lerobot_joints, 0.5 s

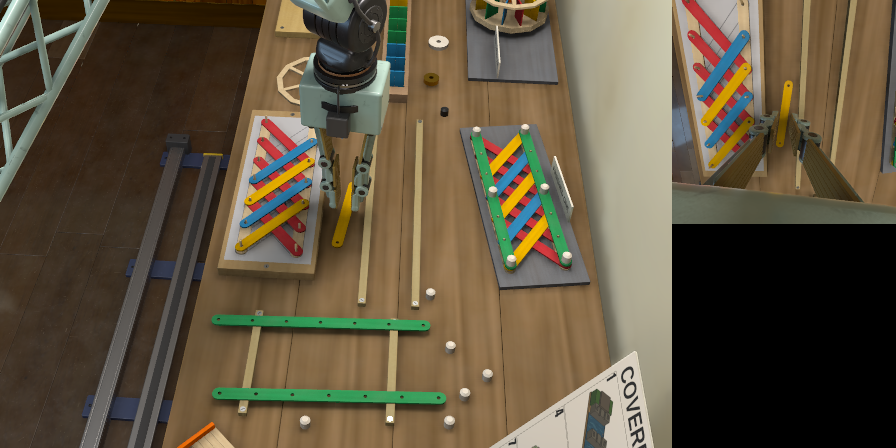R joints -56 46 101 0 33 -27, 481 656 51, 1 0 -100, 99 -12 1, 22. Torso joints 154. Camera 554 -377 1079, -6 68 -73, 100 8 0
{"j1.pos": -55.6, "j2.pos": 45.6, "j3.pos": 100.6, "j4.pos": -0.3, "j5.pos": 33.5, "j6.pos": -27.0, "grip.pos": 13, "t1.pos": 154.4}

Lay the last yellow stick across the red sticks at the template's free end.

{"j1.pos": -55.5, "j2.pos": 47.0, "j3.pos": 100.7, "j4.pos": 0.0, "j5.pos": 32.2, "j6.pos": -27.3, "grip.pos": 12, "t1.pos": 154.4}
